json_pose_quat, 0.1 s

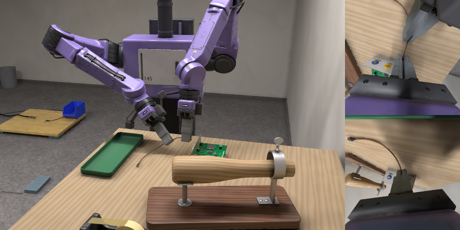R 477 85 41, 43 63 -64, -88 16 -44, 2. L 483 147 58, 24 -3 -97, -97 10 -24, 8. Camera 1478 274 511, -92 -16 -35, -17 99 -1
{"right": {"position": [0.477, 0.085, 0.041], "rotation": [0.416, -0.644, 0.638, 0.075], "gripper": 0.002}, "left": {"position": [0.483, 0.147, 0.058], "rotation": [0.078, -0.665, 0.737, -0.091], "gripper": 0.008}}

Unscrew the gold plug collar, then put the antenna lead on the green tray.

{"right": {"position": [0.477, 0.084, 0.052], "rotation": [0.416, -0.644, 0.638, 0.074], "gripper": 0.003}, "left": {"position": [0.482, 0.147, 0.068], "rotation": [0.082, -0.665, 0.737, -0.093], "gripper": 0.026}}
